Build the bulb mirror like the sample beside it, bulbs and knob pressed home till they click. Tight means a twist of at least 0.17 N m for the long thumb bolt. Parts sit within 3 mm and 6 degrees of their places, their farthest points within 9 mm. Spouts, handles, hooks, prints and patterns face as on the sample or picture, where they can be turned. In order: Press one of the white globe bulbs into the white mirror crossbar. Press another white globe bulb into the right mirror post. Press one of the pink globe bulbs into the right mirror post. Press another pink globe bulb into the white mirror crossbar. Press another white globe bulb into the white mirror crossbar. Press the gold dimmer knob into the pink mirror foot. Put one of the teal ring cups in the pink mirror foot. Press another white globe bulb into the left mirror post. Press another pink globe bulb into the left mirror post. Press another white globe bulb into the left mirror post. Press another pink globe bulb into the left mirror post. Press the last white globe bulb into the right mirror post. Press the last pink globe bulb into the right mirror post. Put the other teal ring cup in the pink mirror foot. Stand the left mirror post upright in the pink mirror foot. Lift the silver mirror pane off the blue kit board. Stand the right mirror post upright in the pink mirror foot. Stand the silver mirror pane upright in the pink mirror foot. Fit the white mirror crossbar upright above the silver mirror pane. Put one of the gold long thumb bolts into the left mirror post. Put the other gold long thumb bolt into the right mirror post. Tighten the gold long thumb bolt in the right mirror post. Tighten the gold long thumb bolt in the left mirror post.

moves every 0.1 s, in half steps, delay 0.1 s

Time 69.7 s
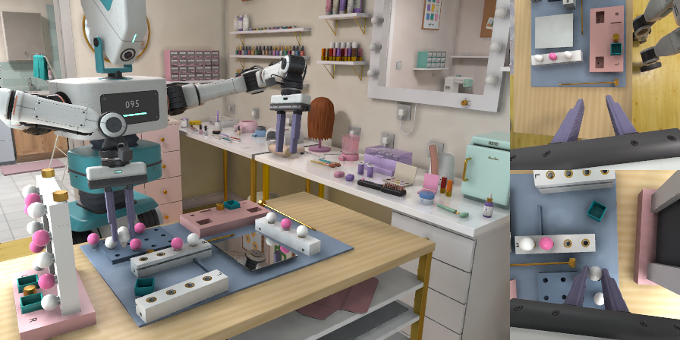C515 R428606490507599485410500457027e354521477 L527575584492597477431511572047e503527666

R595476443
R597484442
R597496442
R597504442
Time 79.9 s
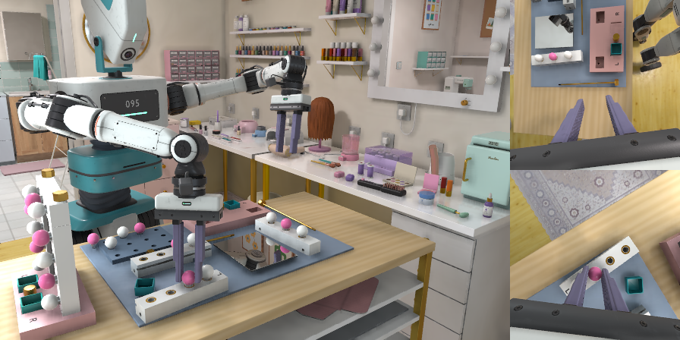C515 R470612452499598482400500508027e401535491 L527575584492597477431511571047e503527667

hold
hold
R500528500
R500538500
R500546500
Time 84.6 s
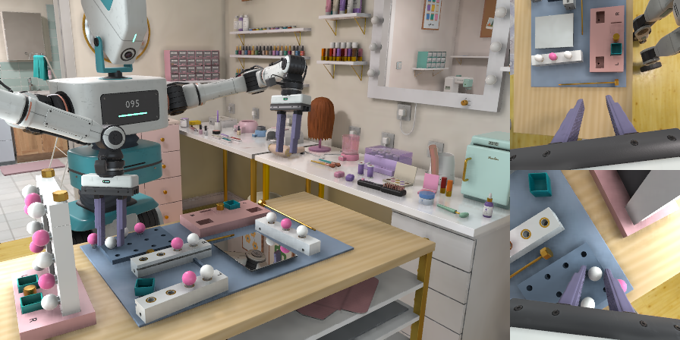C515 R413617504498599483400500508038e357521477 L527575584492597477431511571047e503527667

R498500501500500500462
hold
hold
hold
hold
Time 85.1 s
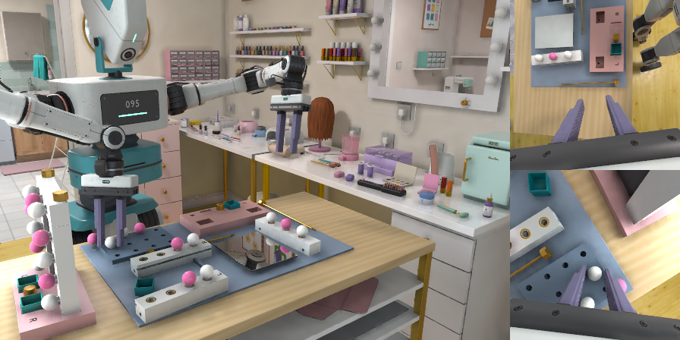C515 R413617505498599483400500508028e357521477 L527575584492597477431511571047e503527667

hold
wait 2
R505472496
R512446486
R537452459e494478507
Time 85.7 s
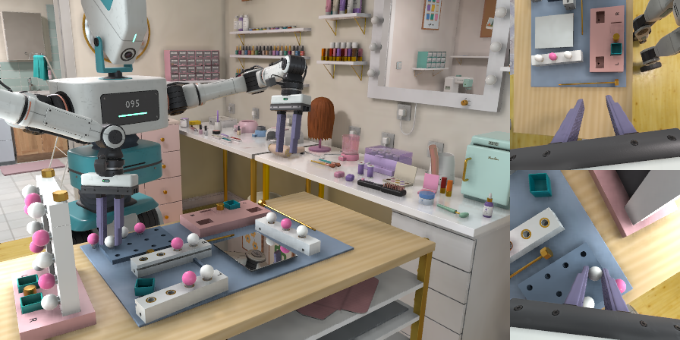C515 R413615504498599483400500508027e356520477 L527575584492597477431511572047e503527667

R561472429e512490504
R575484415e527498502
R578490411e536502502
R580492411e545508503
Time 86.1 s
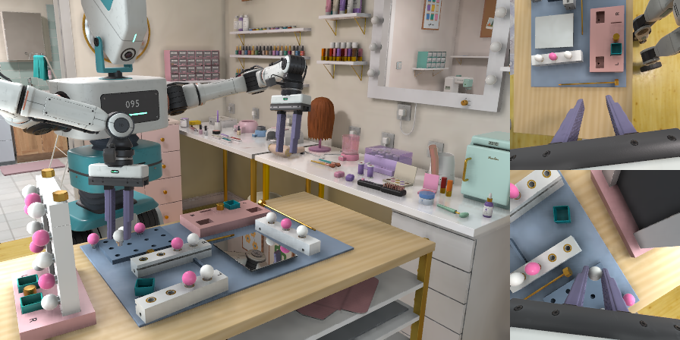C515 R426607488498599484400499508027e361518478 L527575584492597477431511571047e503527666

R581494408e550510505
R578494407e558512509
R579494409e564518513
R578494411e570524517
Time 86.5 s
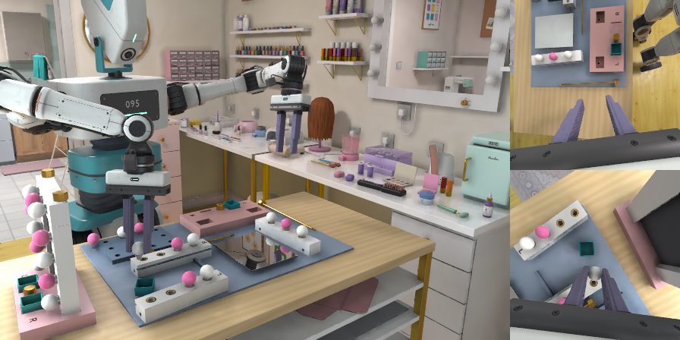C515 R441605470498599484400499508027e370520479 L527575584492597477431511571047e503527667

R575494415e576528522
R566496425e574528528
R553502439
R534516462
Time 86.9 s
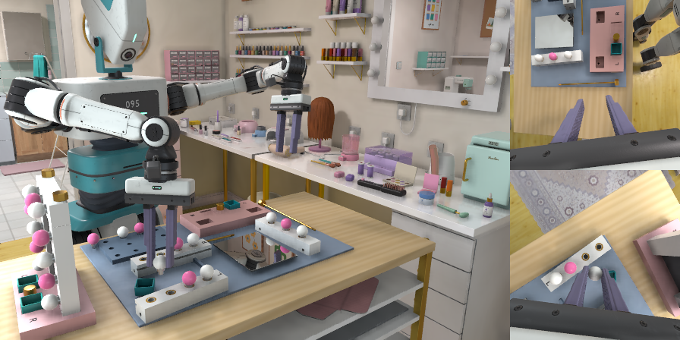C515 R458604449498599484400499508027e391528485 L527575584492597477431512571047e503527667

R516528482
R506522493
hold
hold
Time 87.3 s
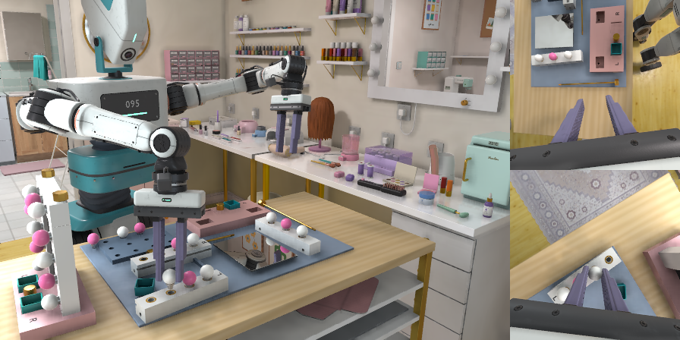C515 R461608445498599483400500508027e394531486 L527575584492597477431511572047e503527667

hold
R499508498
R499516498
R500520500
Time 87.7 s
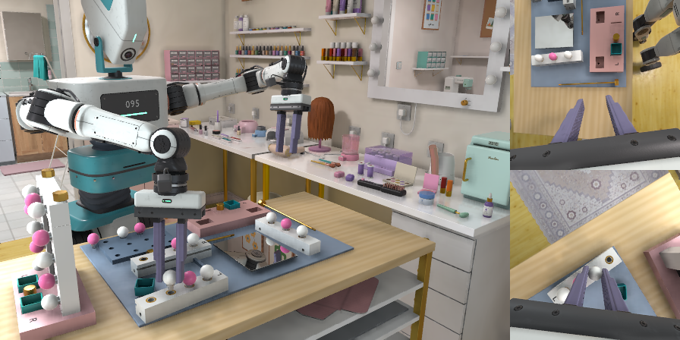C515 R461609445499599483400500508027e394531486 L527575584492597477431511571047e503527667

R500520500
R500518500
R500514500
R500516500
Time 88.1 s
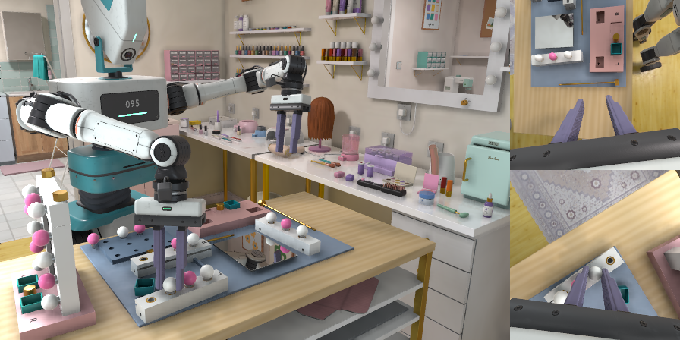C515 R462612445499598482400500508027e395533486 L527575584492597477431512571047e503527667

hold
hold
R500528500
R498538501
R498546501
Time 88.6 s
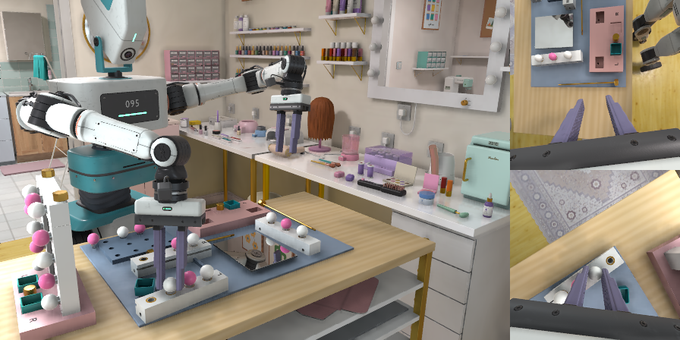C515 R462612445499598482400500508027e395533486 L527575584492597476431512571047e503527666

R498552501
R498554501
hold
hold
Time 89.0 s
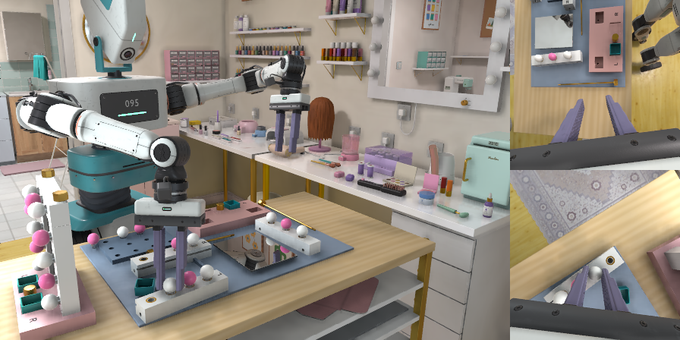C515 R462612445499598481400501509027e395534486 L526575585492597476431512571047e503527667

R500526500
R500506500505498502510
R500500500504498500508
hold
R498500501500500500500
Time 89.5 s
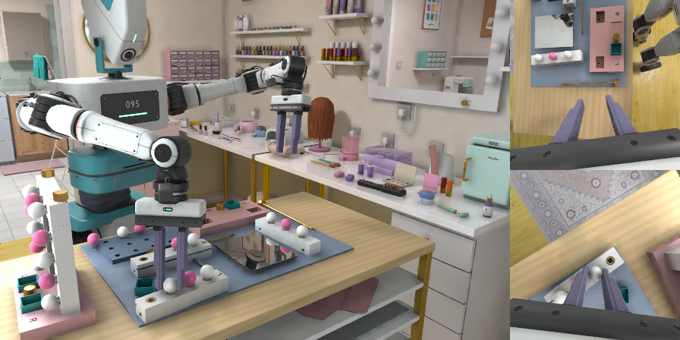C515 R462613445498599483400500508037e395534486 L527576584492597477431511571047e503527666

hold
hold
hold
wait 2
R498474505
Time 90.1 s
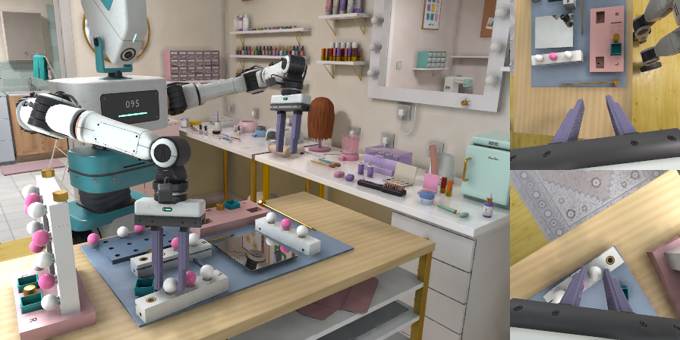C515 R461612445498599483400500508035e395533486 L527575584492597477431511572047e503527666

R494454516500500500503
R478464546
R462486576
R454496593e440460480
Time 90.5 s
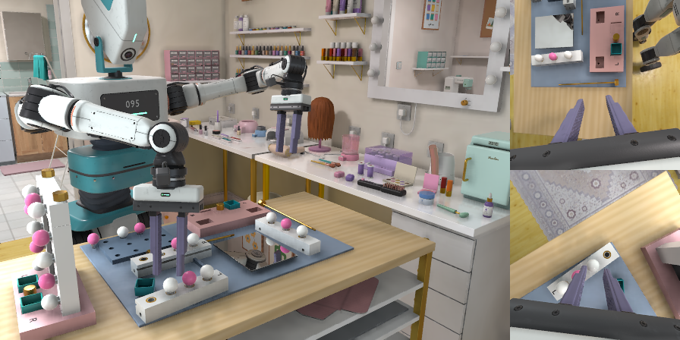C515 R458606453498598483400500508035e386525483 L527575584492597477431511572047e503527666

R451500601e449464487
R451504605e458470492
R452504604
R452504604
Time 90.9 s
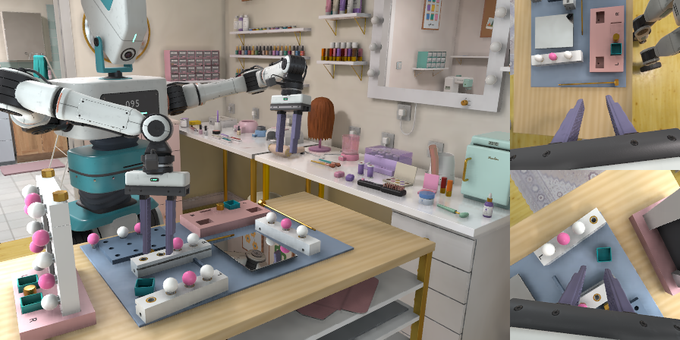C515 R449605472499598482400500508038e378520481 L527575584492597477431511572047e503527666

R451504605
R450504603
R450502603e499478509
R452504602
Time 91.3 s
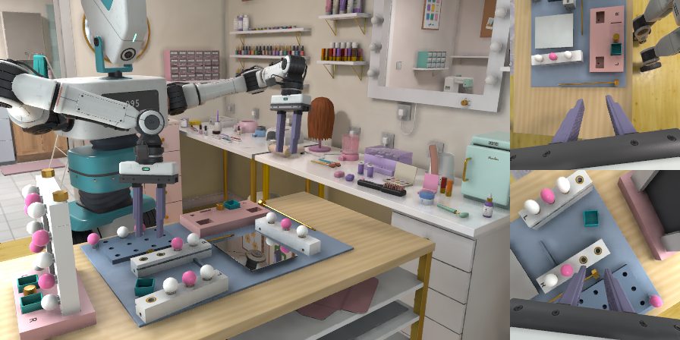C515 R438606498499598482400500508038e374514482 L527575584492597477431511572047e503527666

R455504599
R459502589
R464502576500502500500
R471502562
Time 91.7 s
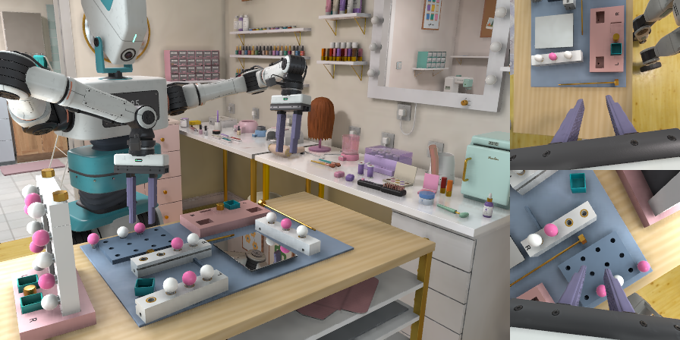C515 R428606519499598482400500508038e378511485 L527575584492597477431511572047e503527666

R479502548e521488513
R487502527e512492508
Re503498501
hold
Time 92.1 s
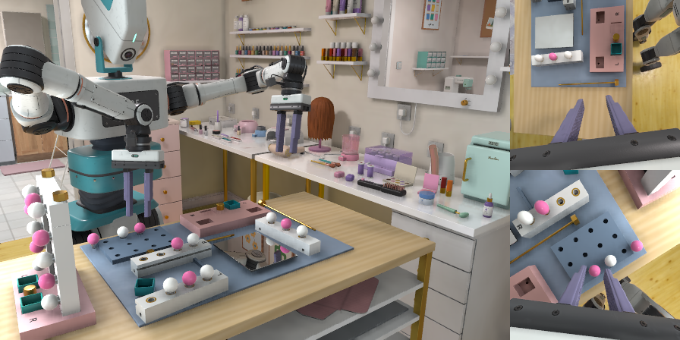C515 R425607527499598482400500509038e382509487 L527575584492597477431511572047e503527666

hold
R501516502
R501534502502498499500
R500540500
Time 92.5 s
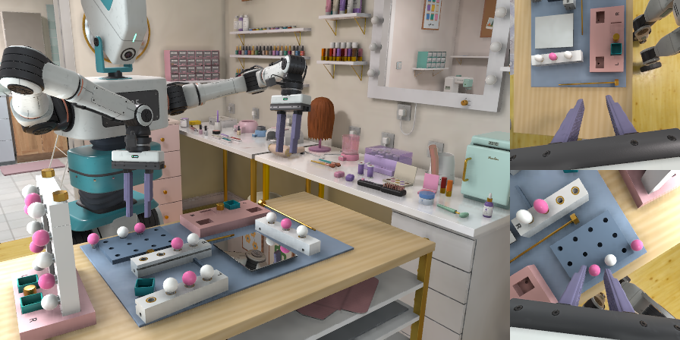C515 R425608528499598482400500509038e382510487 L527575584492597477431511572047e503527666

R500536500
R500528500
R500520500
R502510499500500500500
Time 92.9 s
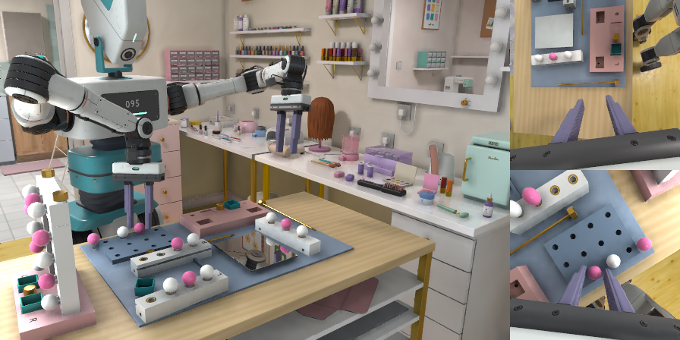C515 R425616528499599483400500508038e385515486 L527575584492597477431511571047e503527667

hold
hold
R498500501500500500462
hold
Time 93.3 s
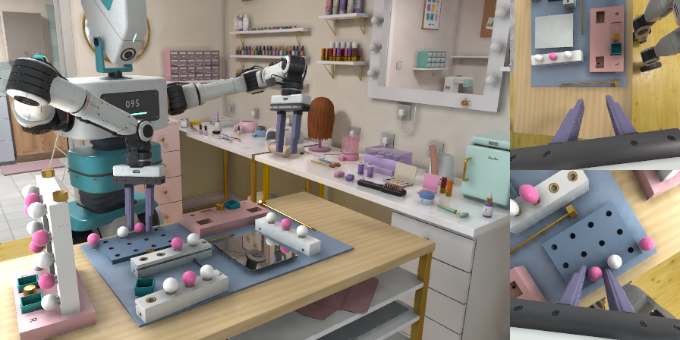C515 R425617528499599483400500508038e386515486 L527575584492597477431511571047e503527667

hold
hold
hold
hold
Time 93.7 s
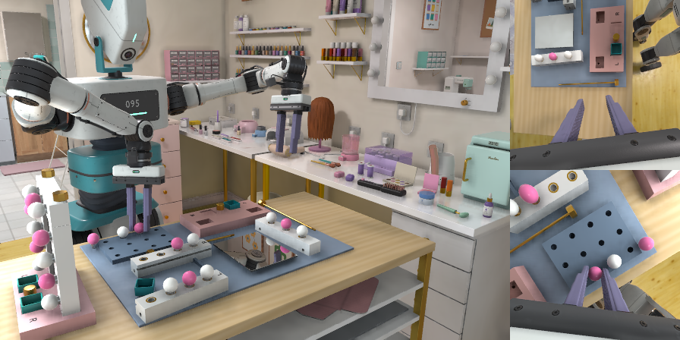C515 R425617528499599483400500508027e386515486 L527575584492597477431511572047e503527667

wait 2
R503474497
R505452487
R515454457e460478493
R527468424e453490485
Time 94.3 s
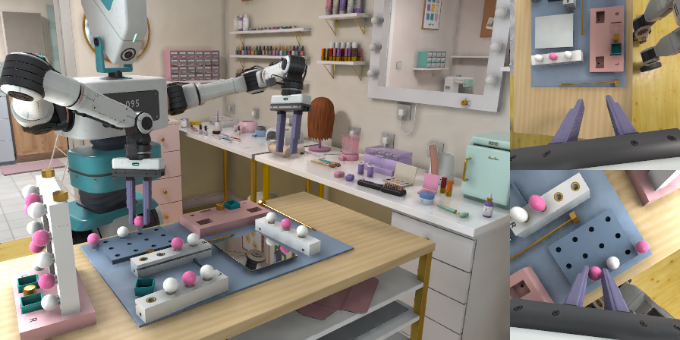C515 R426610523499599483400500508027e380512485 L527575584492597477431511572047e503527667

R534482404
R535492397
R536496394
R536494394
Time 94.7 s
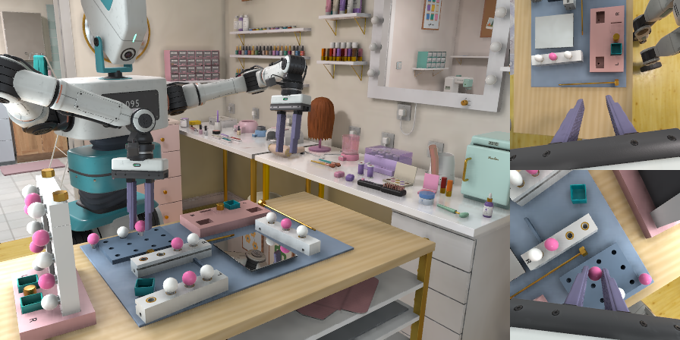C515 R433607504499599484400500508027e372514481 L527575584492597477431511571047e503527667

R536494394
R537496396e501510497
R537496396e511508500
R539494395
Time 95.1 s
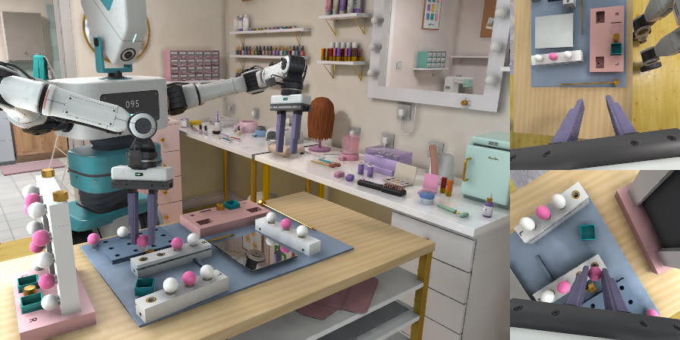C515 R441606477498599484400500508027e370518479 L527575584492597477431511571047e503527667

R537494396
R537494396
R537494400
R535496407
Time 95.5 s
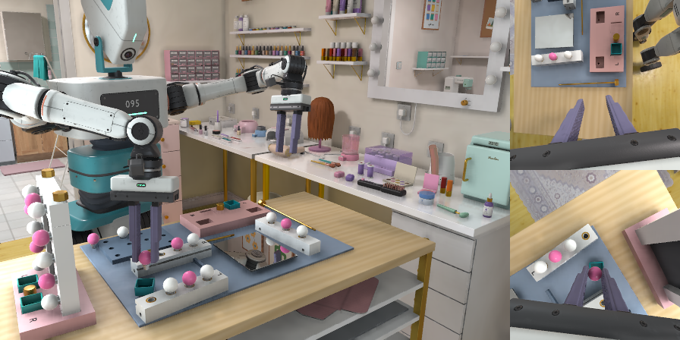C515 R447604456498599484400500508027e375522479 L527575584492597477431511571047e503527667

R532498420
R525502435
R516516461
R508526484
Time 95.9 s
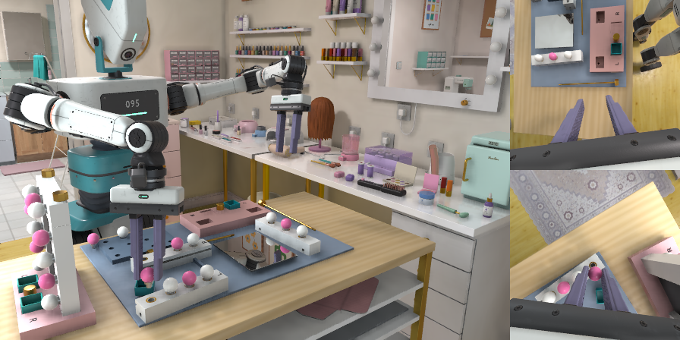C515 R452605439499599484400500508027e385528482 L527575584492597477431511571047e503527667

R505520496
hold
R501500502
hold
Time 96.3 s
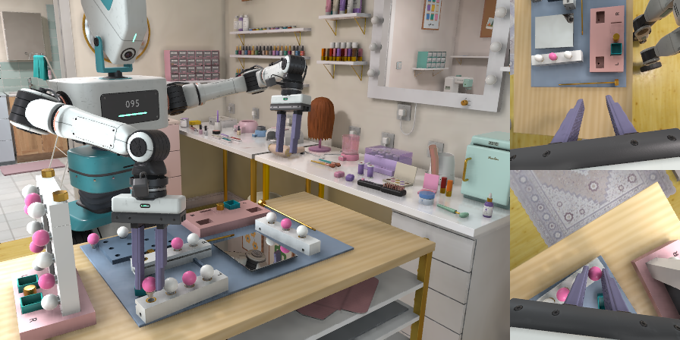C515 R453608438499599483400500508027e387530482 L527575584492597477431511571047e503527667

R500502500
R500508500
R502516499
R502518499
R500518500
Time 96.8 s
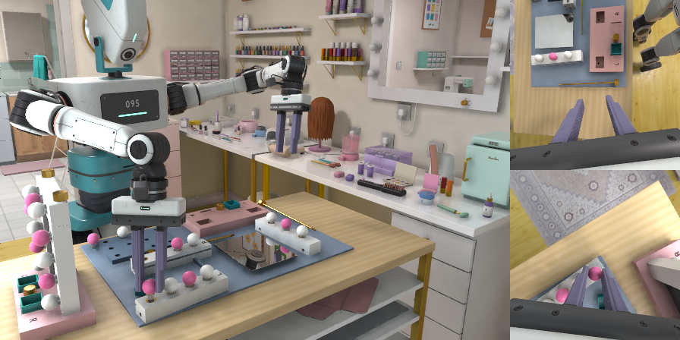C515 R453610438499599483400500508027e387531482 L527575584492597477431511571047e503527667

R500518500
R500516500
R500516500
hold
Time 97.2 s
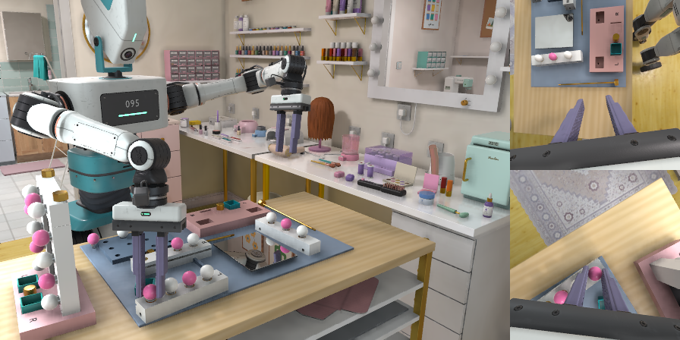C515 R453612438499598483400501508027e388533482 L527575584492597476431512571047e503527667

hold
R498528501
R498538501
R498546501
R498554501
